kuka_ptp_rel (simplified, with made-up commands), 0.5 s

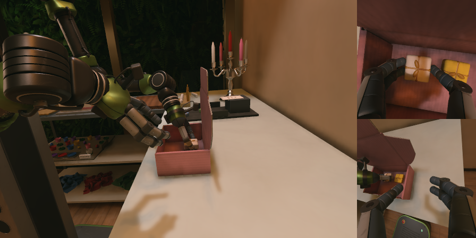R joints 19 2 106 69 -100 58, 557 -197 185, 60 39 -70, 32 -92 -23, 54, tips 0 -36 145, 12 35 146, -12 35 147. L joints -16 10 83 28 -62 101, 598 60 31, 34 13 -93, 17 -98 -8, 48, tips 0 35 145, 12 -29 147, -12 -29 147. Torso joints 740. Base. Camera 671 -584 331, -16 94 -31, 99 14 -8

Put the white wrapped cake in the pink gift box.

R: GRIP(54.7)
L: PTP_REL {A1 0.04, A2 -0.06, A3 -0.37, A4 0.13, A5 0.37, A6 -0.27}
L: GRIP(56.2)
L: SET_thumb({thumb_x 0.0, thumb_y 9.8, thumb_z 0.9})
L: SET_index({index_x 0.0, index_y -8.7, index_z 0.8})
L: SET_middle({middle_x 0.0, middle_y -8.5, middle_z 0.8})
